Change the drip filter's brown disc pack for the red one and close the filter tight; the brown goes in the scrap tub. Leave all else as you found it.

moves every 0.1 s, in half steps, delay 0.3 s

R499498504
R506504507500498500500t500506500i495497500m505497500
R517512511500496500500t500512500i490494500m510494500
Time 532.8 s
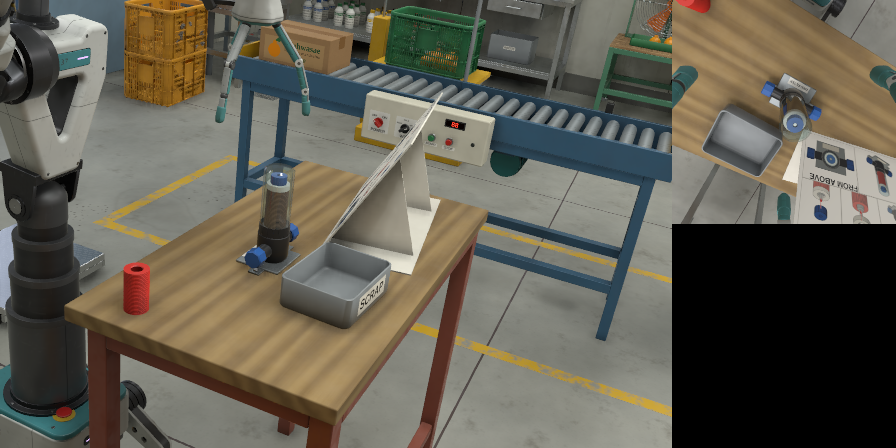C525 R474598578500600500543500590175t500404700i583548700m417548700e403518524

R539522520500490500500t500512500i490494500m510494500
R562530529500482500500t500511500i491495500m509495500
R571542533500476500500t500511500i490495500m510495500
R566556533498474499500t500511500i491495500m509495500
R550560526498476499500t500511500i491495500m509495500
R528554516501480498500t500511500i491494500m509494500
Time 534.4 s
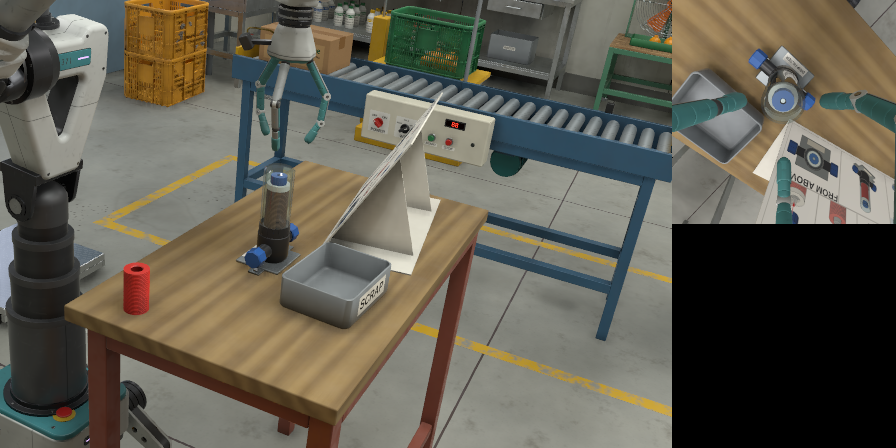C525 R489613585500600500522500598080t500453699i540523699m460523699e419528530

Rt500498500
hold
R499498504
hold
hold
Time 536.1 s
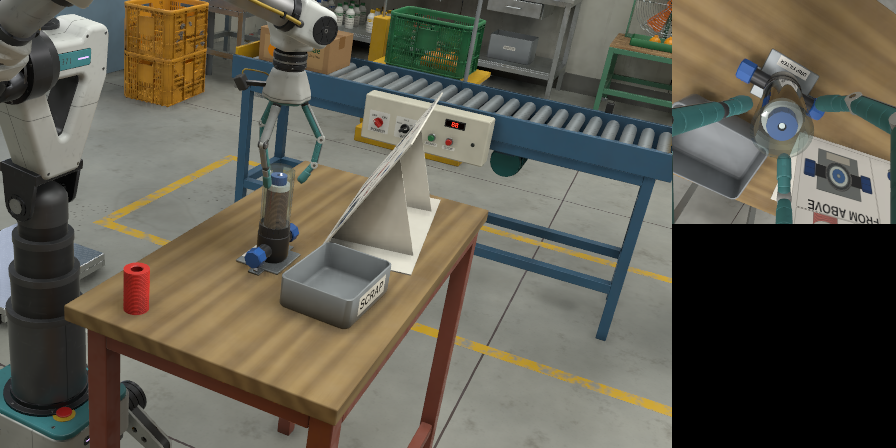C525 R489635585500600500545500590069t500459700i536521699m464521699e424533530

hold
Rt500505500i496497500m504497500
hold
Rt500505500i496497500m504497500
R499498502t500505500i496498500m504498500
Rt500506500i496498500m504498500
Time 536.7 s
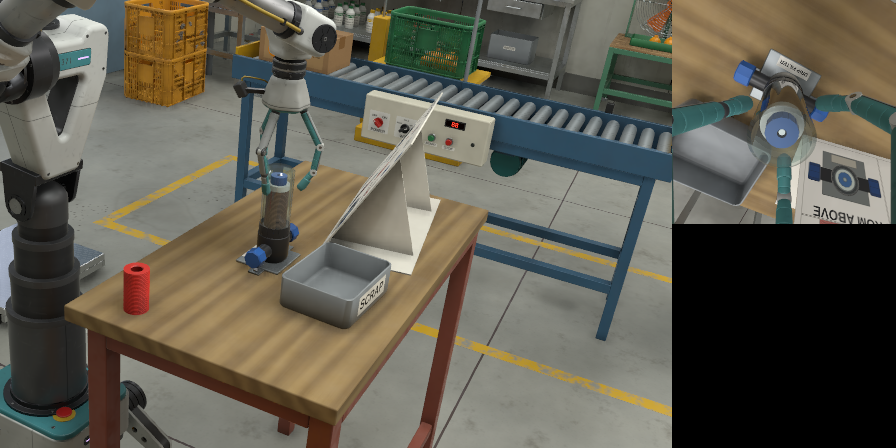C525 R489636585500600500545500589064t500462700i534519699m466519699e424533530

Rt500501500i496498500m504498500
Ri496498500m501500500
Rt500502499i499500500
Rt500515496i485492496m516491496
Rt500528492i470483489m531482489
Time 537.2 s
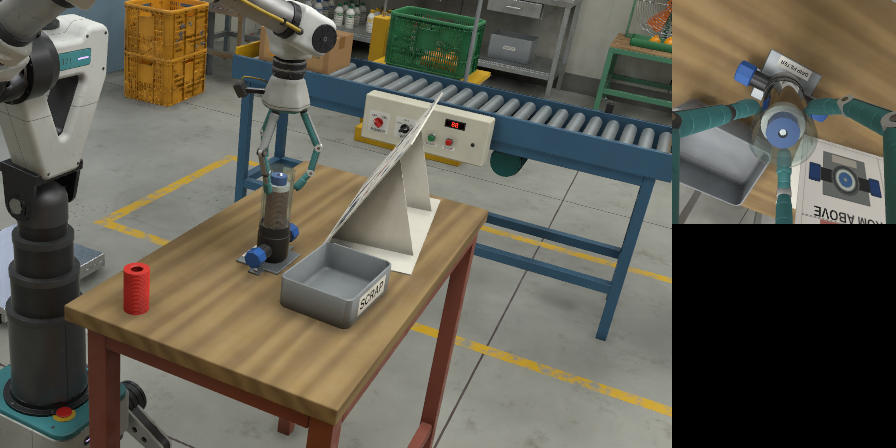C525 R489636584500600500545500589052t500467699i527516699m471517699e424533530

Rt500536488i459476482m542475482
Ri460476483
R500498504500496500500t500534489
R500496504500490500500m541474483
R500496504500478500500
R500496504500466500500
R500496504500450500500
R503496503500434500500i465473484m544479483e507518483
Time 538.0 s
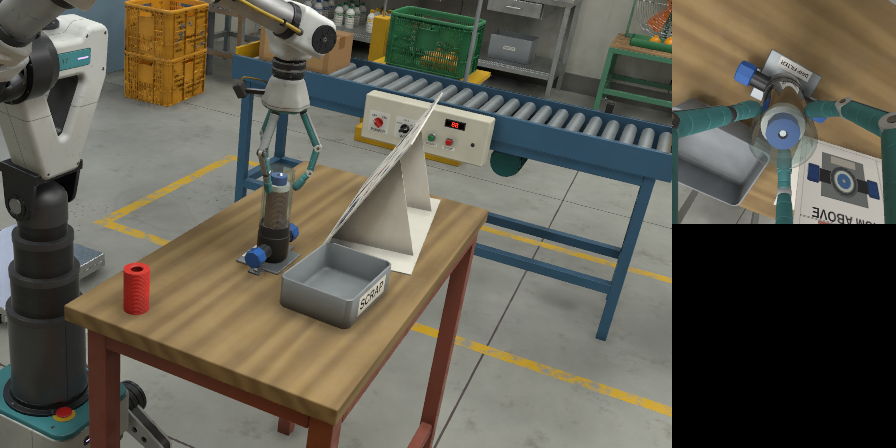C525 R488636584500600500541500591050t500468698i525516699m471516699e425534529

R503496503500416500500
R503496503500398500500i467472484
R503496503500382500500i465473484m545478482
R502496505500370500500
R500496506500362500500i461476483m540475483
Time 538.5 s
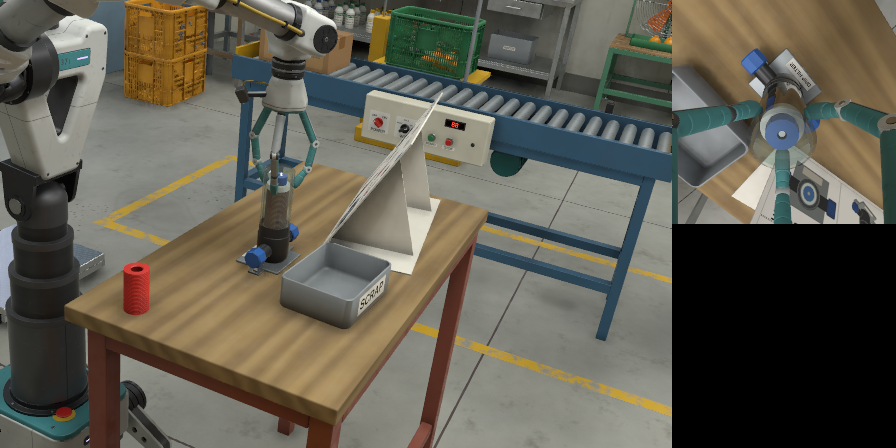C525 R488636584500600500495500600050t500468698i525515699m472517699e426537526

R498496506500360500500e513540473
R498496506500358500500t500534490i458478482m538473483
R498496506500358500500
R500496506500358500500
R500496506500358500500
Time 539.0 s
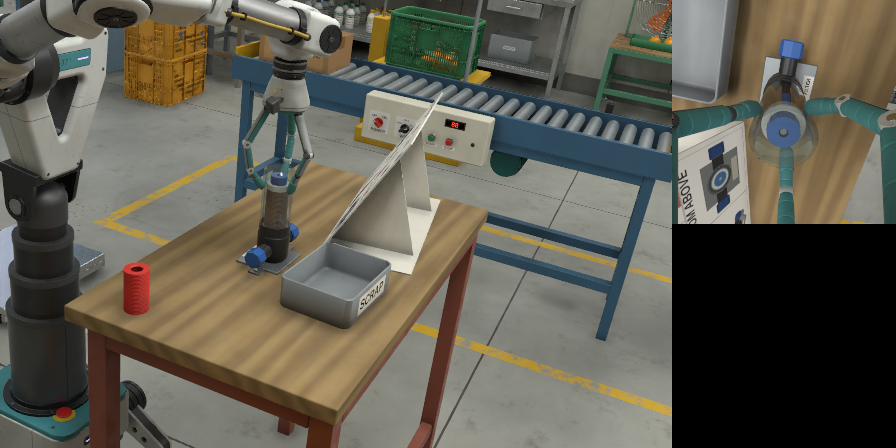C525 R489636584500600500410500544050t500468699i527514699m474517699e429546521

R500496506501358498500e509534482
R498496506501358498500
R497496507500358500500t500533490m538472483
R497496507500358500500
R498496506500358500500
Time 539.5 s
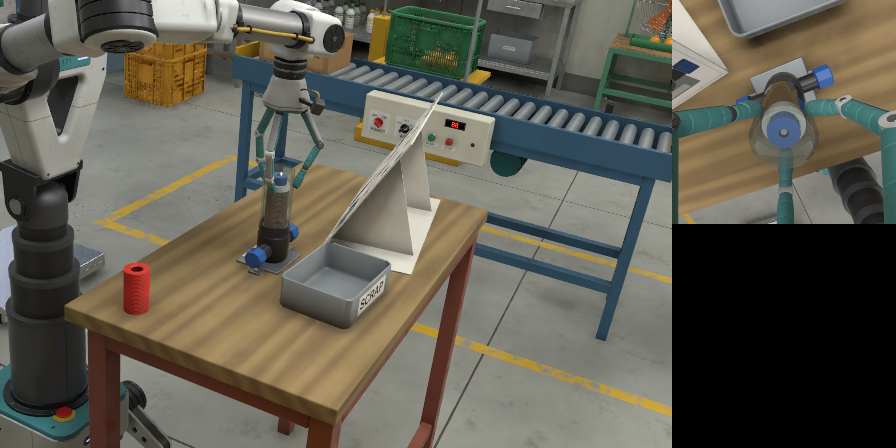C525 R489636584500600500415500448050t500468698i527515699m473517699e432553517

R498496506500358500500e506532485
R498496506500358500500
R497496507500358500500
R496496505500358500500
R496496505500358500500e504528489
